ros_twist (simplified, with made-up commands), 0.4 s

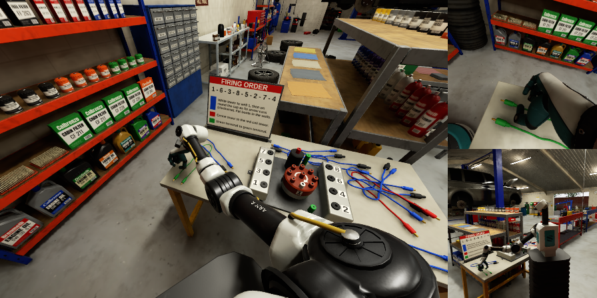R 620 -97 43, -31 28 -91, 84 53 -12, 13, tips 17 27 107, 17 67 107, 6 43 74, -10 41 66, -21 39 60. Base. Head -30 42. Camera 78 -44 651, 62 -37 -69, -50 -87 1

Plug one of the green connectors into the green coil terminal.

twist: {linear: {x: -0.030, y: 0.039, z: -0.071}, angular: {x: 0.11, y: -0.24, z: 0.03}}
gripper: {position: 0.014}
thumb: {thumb_x: 0.000, thumb_y: 0.000, thumb_z: 0.000}
index: {index_x: 0.000, index_y: 0.000, index_z: 0.000}
middle: {middle_x: 0.000, middle_y: 0.000, middle_z: 0.000}
ring: {ring_x: 0.000, ring_y: 0.000, ring_z: 0.000}
little: {little_x: 0.000, little_y: 0.000, little_z: 0.000}
cmd_vel: {linear: {x: 0.000, y: 0.000}, angular: {z: 0.000}}
head: {pan: 0.00, tilt: 0.00}
